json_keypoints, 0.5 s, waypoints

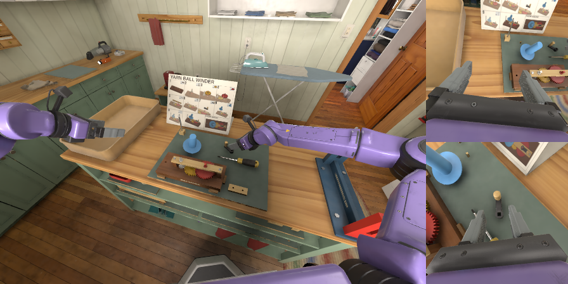R 594 -170 88, 51 41 -76, 62 -79 -2, 46. L 552 312 267, 64 -38 -67, -53 -85 -1, 94. Base. Head -6 46. Camera 130 -9 594, 69 -7 -72, -11 -99 0
{"right": {"points": [533.4, -219.6, 178.9, 573.8, -144.4, 88.4, 614.2, -196.0, 87.3]}, "left": {"points": [475.5, 358.0, 347.2, 521.7, 263.5, 266.1, 581.6, 360.5, 267.3]}, "base": [0.0, 0.0, 0.000], "head": [-0.108, 0.800]}

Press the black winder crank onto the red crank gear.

{"right": {"points": [535.8, -217.3, 168.0, 576.5, -142.4, 77.3, 617.6, -193.5, 77.3]}, "left": {"points": [475.4, 358.2, 347.2, 521.7, 263.6, 266.1, 581.6, 360.6, 267.3]}, "base": [0.1, 0.0, 0.000]}
